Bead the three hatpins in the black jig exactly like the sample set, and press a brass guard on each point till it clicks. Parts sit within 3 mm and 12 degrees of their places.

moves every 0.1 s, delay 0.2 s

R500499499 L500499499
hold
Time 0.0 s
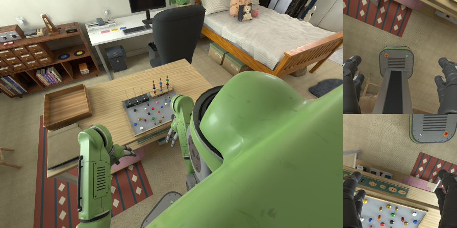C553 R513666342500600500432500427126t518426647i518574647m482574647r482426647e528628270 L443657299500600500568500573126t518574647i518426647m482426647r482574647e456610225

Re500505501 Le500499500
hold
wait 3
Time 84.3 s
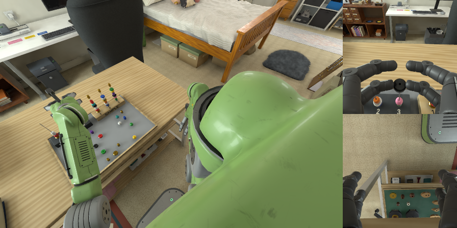C553 R531664358500600500431500427126t518426647i518574647m482574647r482426647e527623284 L379615355434542562569500573012t518516630i518488629m482483630r482517630e444619249

L500503499
L500504499
L500509498
L500516498
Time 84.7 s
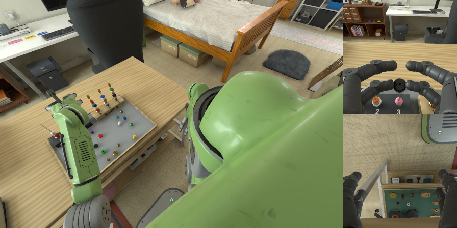C553 R531664358500600500431500427126t518426647i518574647m482574647r482426647e527623284 L379616356434541563569500573012t518516630i518488629m482483630r482517630e444620249

L500524498
L500531498
L501531499
L501527499
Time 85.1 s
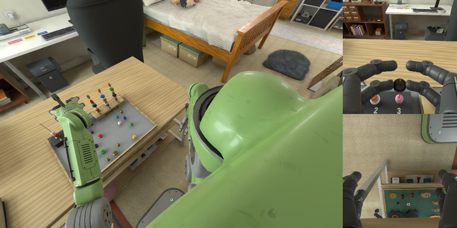C553 R531664358500600500431500427126t518426647i518574647m482574647r482426647e527623284 L379623355434542562569500573012t518516630i518488629m482483630r482517630e444622247

L500519498
L500511498
L500504499
hold
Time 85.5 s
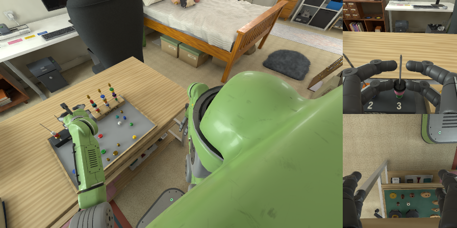C553 R531664358500600500431500427126t518426647i518574647m482574647r482426647e527623284 L379636355434541562569500573012t518516630i518488629m482483630r482518630e445625245

hold
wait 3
L500498498
hold
hold
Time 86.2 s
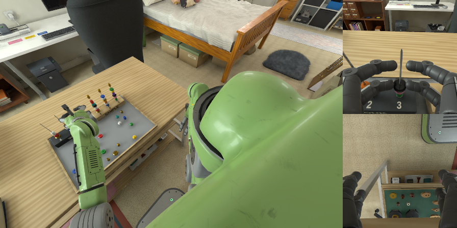C553 R531664358500600500431500427126t518426647i518574647m482574647r482426647e527623284 L379637356434541563569500573012t518516630i518488629m482483630r482518630e445625245

hold
L502499497i500499501m500503499
L505499494t500502500i500496501m500500499r500499499
L514499485t500504501i500493502m500498500r500502500
L523500477500501500500t500504501i500492501m500496500r500504500
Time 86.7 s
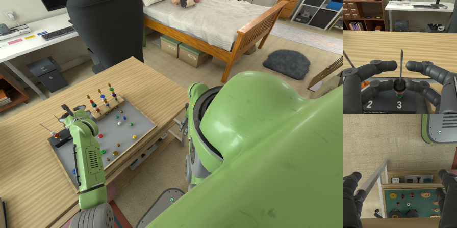C553 R531664358500600500431500427126t518426647i518574647m482574647r482426647e527623284 L379636355434541563569500573012t518516630i518488629m482483630r482518630e445625244

L531501469499503500500m500496501r500504501
L535502463498505499500e516516461
L537504461498506498500e516515457
L537505461498507498500e515511456
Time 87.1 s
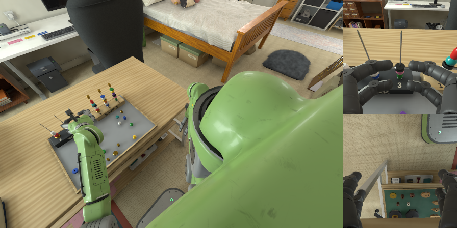C553 R531664358500600500431500427126t518426647i518574647m482574647r482426647e527623284 L388636346435542564570501571024t518520630i518480630m482481630r482520630e450630235

L537507461498508498500e514508454
L536508461497508498500e512506454
L536509461497507498500
L536511461498506498500
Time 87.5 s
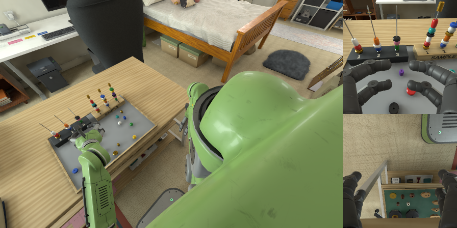C553 R531664358500600500431500427126t518426647i518574647m482574647r482426647e527623285 L405639330444545569578501563025t518521631i518479630m482480630r482521631e457635215

L533514465499506498500
L527516471499505499500
L517515481499503499500
L509513491
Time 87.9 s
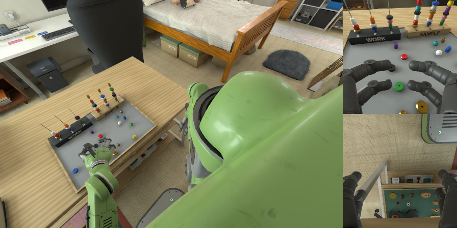C553 R531664358500600500431500427126t518426647i518574647m482574647r482426647e527623285 L420644314452549573584500555025t518521631i518479630m482480630r482521631e460635195

L503507497
hold
L500500499
hold
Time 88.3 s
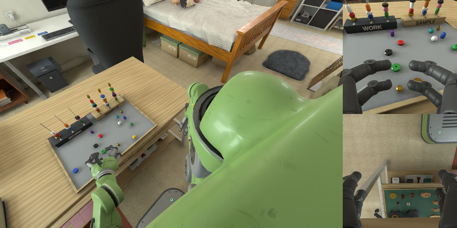C553 R531664358500600500431500427126t518426647i518574647m482574647r482426647e527623285 L425649309454550573585500553025t518521631i518479630m482480630r482521631e461635188

hold
hold
L500500499
L500501500
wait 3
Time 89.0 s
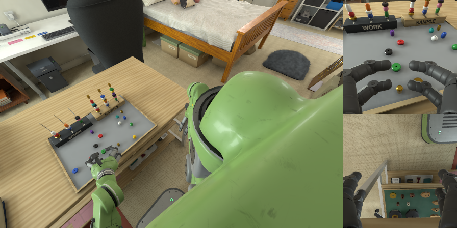C553 R531664358500600500431500427126t518426647i518574647m482574647r482426647e527623285 L425649309454550573585500553025t518521631i518479630m482480630r482521631e461635188

L500506499t500494500i500505500m500505500r500494500
L500513499i500510500r500490500
L500513499i500507500m500505500r500495500
L500508499t500497500i500505500m500505500r500495500
L500505499t500498500i500503500m500505500r500497500
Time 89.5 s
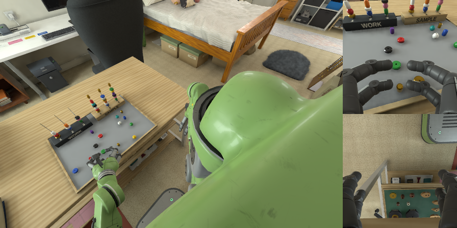C553 R531664358500600500431500427126t518426647i518574647m482574647r482426647e527623285 L425652309454550573585500553017t518516631i518483630m482483631r482516631e461635187

Lt500498500
Lt500499500i500501500m500501500r500499500
Lt500500499i500502499m500503498r500496498
Lt500500498i500503498m500504497r500495497
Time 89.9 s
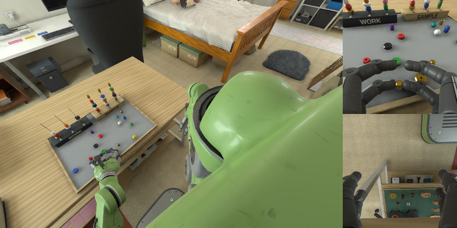C553 R531664358500600500431500427126t518426647i518574647m482574647r482426647e527623285 L425655309454550573585500553009t518513631i518488630m482487631r482512631e461635187

Lt500498498i500504498m500506497r500494497
Lm500505498
Lt500498500
hold
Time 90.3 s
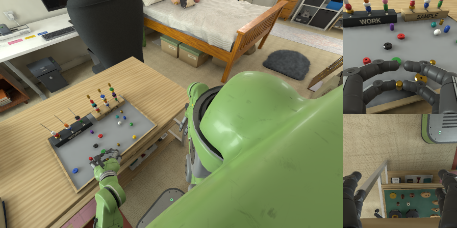C553 R531664358500600500431500427126t518426647i518574647m482574647r482426647e527623285 L425655309454550573585500553004t518512629i518492629m482488630r482512630e461635187

L500497499
L498495498
L493494494
L488495490
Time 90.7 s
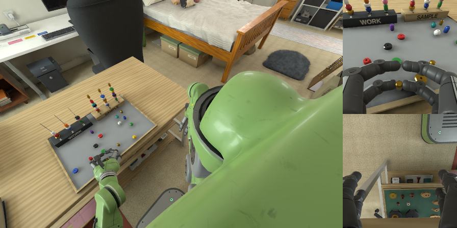C553 R531664358500600500431500427126t518426647i518574647m482574647r482426647e527623285 L425654309454550573585500553002t518511629i518493628m482487630r482511630e461635187

L488499490
L491503492
L495505495
L498505498
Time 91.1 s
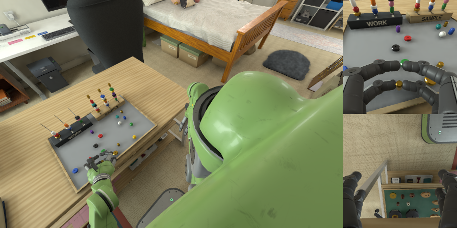C553 R531664358500600500431500427126t518426647i518574647m482574647r482426647e527623285 L420653305454550573585500553002t518511629i518493628m482487630r482511630e463634185

hold
L500500499
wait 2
Lt500501500
Lt500504501i500496501m500501499r500500499
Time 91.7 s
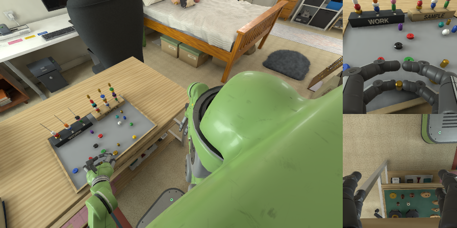C553 R531664358500600500431500427126t518426647i518574647m482574647r482426647e527623285 L419655304454550573585500553002t518511629i518493628m482487630r482511630e463634184

Lt500511502i500488502m500493500r500508500
Lt500514502i500482502m500487500r500514500
Lm500487500r500514500
Lm500492500r500509500
hold
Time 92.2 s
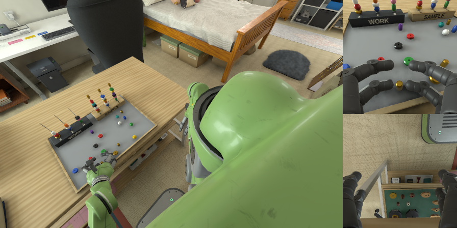C553 R531664358500600500431500427126t518426647i518574647m482574647r482426647e527623285 L419655304454550573585500553026t518522631i518480630m482480630r482520630e463634184

Lt500501500r500501500
hold
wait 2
L500498499
L501495500500499500500
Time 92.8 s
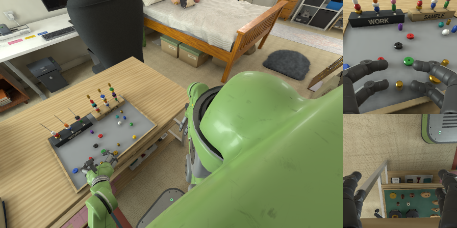C553 R531664358500600500431500427126t518426647i518574647m482574647r482426647e527623285 L419655304454550573585500553036t518526631i518474631m482474630r482526630e463634184

L502490502501497501500
L505485505502496502500
L514484512503493502500
L521485520505491503500
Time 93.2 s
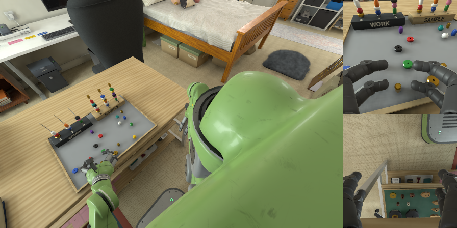C553 R531664358500600500431500427126t518426647i518574647m482574647r482426647e527623285 L420651306451549572583501556036t518526631i518474631m482474630r482526630e462634185

L523492523505491504500
L521500520503493503500
L514504513502496501500
L507505506
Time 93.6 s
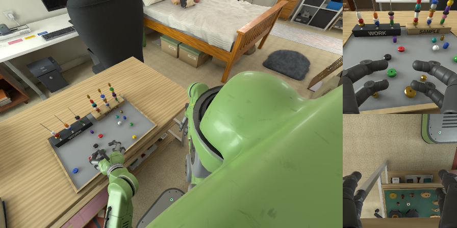C553 R531664358500600500431500427126t518426647i518574647m482574647r482426647e527623285 L428647314441542569576501565036t518526631i518474631m482474630r482526630e458636194

L502504501
hold
hold
hold
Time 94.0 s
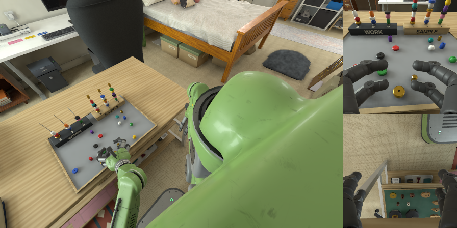C553 R531664358500600500431500427126t518426647i518574647m482574647r482426647e527623285 L431649316439541568574500567036t518526631i518474631m482474630r482526630e458637199

L500508499t500496500i500503500m500503500r500497500
L500516498t500490500i500509500m500508500r500492500
L500515498m500509500r500491500
L500511499t500499499i500503499m500503499r500497499
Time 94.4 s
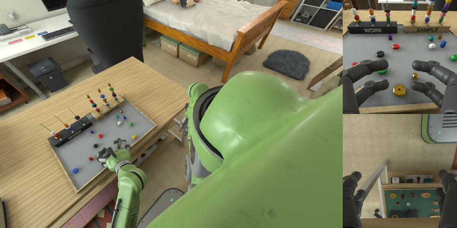C553 R531664358500600500431500427126t518426647i518574647m482574647r482426647e527623285 L431653316439541568574500567029t518522631i518477631m482477630r482524630e458637198

L500506499i500502500m500501500r500499500
L500502499t500500499i500504500m500504500r500495500
Lt500497500r500496500
Lt500495500r500495500
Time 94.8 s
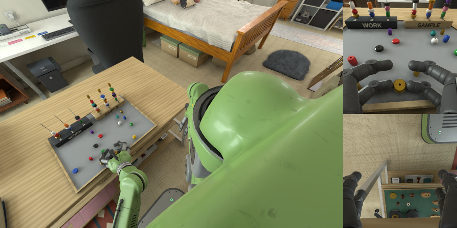C553 R531664358500600500431500427126t518426647i518574647m482574647r482426647e527623285 L431656316439541568574500567022t518520630i518482631m482482630r482519630e458638198

Lt500496501m500499500r500501500
Lt500500499i500502499m500503499r500497499
Lt500500499i500504498m500505498r500495498
Lt500499499i500504498m500506498r500494498
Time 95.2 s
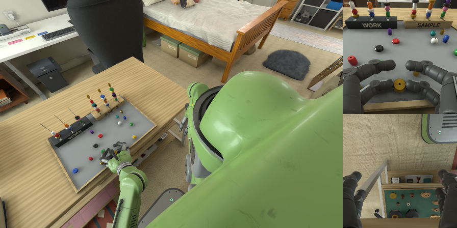C553 R531664358500600500431500427126t518426647i518574647m482574647r482426647e527623285 L431656316439541568574500567014t518515631i518486630m482482631r482518631e458638198

Lm500506498r500494498
L499498499t500499500
L499495499i500501500
L499486499
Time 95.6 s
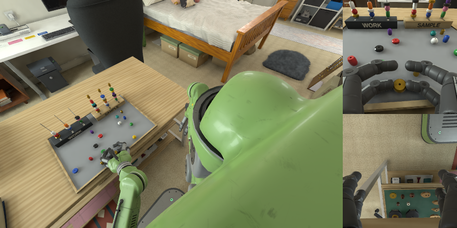C553 R531664358500600500431500427126t518426647i518574647m482574647r482426647e527623285 L431655316439541568574500567009t518515630i518489629m482483631r482517631e458638198

L498476500
L491466502500499500500
L483460505
L474460507500498500500
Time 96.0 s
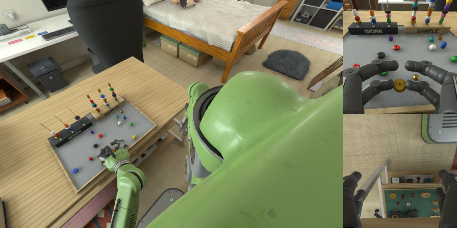C553 R531664358500600500431500427126t518426647i518574647m482574647r482426647e527623285 L430648316439541568574500567009t518515630i518490629m482483631r482517631e458637198

L468464509
L464468511500498501500
L462471512500498501500
L461474513500498500500
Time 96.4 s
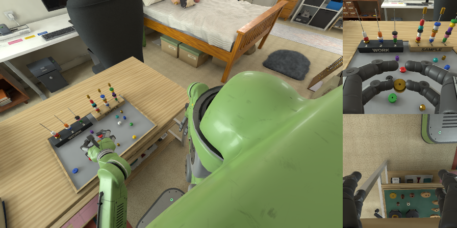C553 R531664358500600500431500427126t518426647i518574647m482574647r482426647e527623285 L418632320438541566573500568009t518515630i518490629m482483631r482517631e459635206

L460477513500498500500
L459479514501498500500
L457481515501498500500
L457483517500498500500
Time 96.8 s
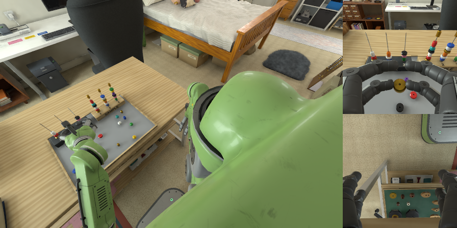C553 R531664358500600500431500427126t518426647i518574647m482574647r482426647e527623285 L398620328435541564571500571009t518515630i518490629m482483631r482517631e455631222

L458487518
L463491518
L470495516501499500500
L480498512
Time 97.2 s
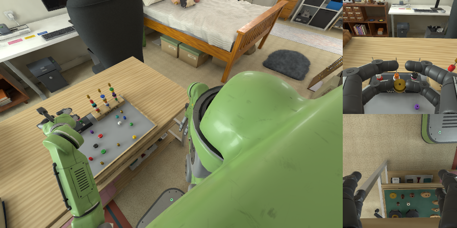C553 R531664358500600500431500427126t518426647i518574647m482574647r482426647e527623284 L381614335434542563569501572009t518515630i518490629m482483631r482517631e449627232

L489500507
L496500503
hold
hold
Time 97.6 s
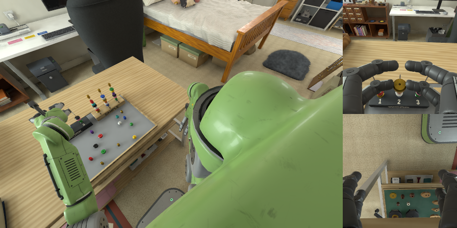C553 R531664358500600500431500427126t518426647i518574647m482574647r482426647e527623284 L373614340434541563569500573009t518515630i518490629m482483631r482517631e444624239

hold
hold
L495500504
L491500508
L490500509
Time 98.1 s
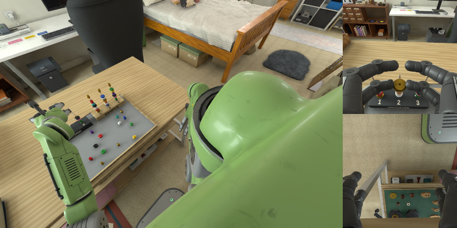C553 R531664358500600500431500427126t518426647i518574647m482574647r482426647e527623284 L373614340434541563569500573009t518515630i518490629m482483631r482517631e443624239

L491500507
L494501504
L498502501
L500502499
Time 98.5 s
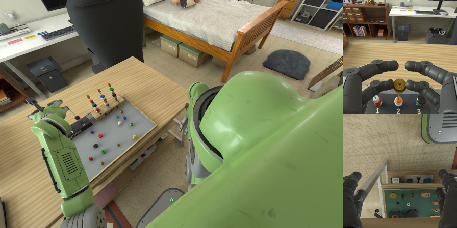C553 R531664358500600500431500427126t518426647i518574647m482574647r482426647e527623284 L369614344434541562569500573009t518515630i518490629m482483631r482517631e441622242

L500502499
L500503499
L500505499500500501500
L501512498501500502500
